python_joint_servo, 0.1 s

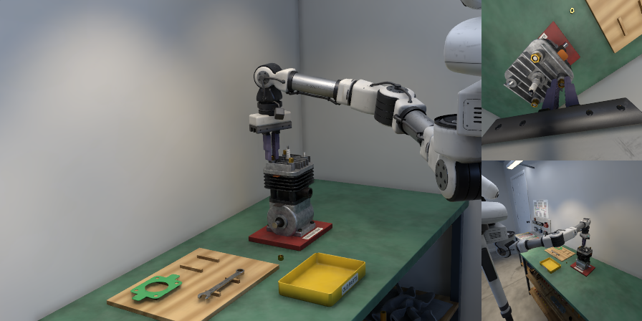R joints 52 102 -85 57 -82 100 -145, 839 -253 248, 0 0 -100, 48 88 0, 12. Torso joints 665. Base. Camera -61 1241 680, 54 -80 -25, -84 -55 -6
arm.servo_j([0.912, 1.781, -1.491, 1.001, -1.437, 1.746, -2.532])
arm.gripper.move(0.012)
torso.move(0.665)
base.move(0.000, 0.000, 0.000)

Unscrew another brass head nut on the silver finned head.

arm.servo_j([0.910, 1.782, -1.489, 0.994, -1.436, 1.751, -2.580])
arm.gripper.move(0.027)
